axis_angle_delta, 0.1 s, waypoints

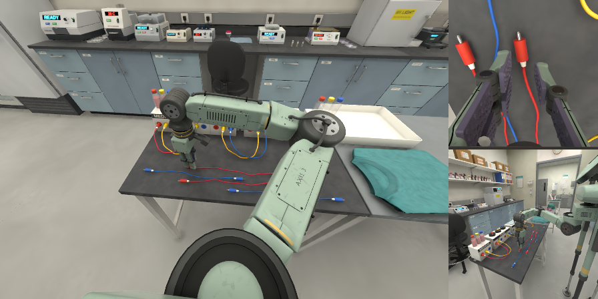R 589 166 49, 0 0 -100, 99 -16 0, 24. Base. Head 5 47. Camera 235 7 509, 68 6 -73, 9 -100 0

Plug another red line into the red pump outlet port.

position: 0.0 0.0 0.0; rotation: 0.79 -0.05 0.61 0.3
base: 0.0 0.0 0.0
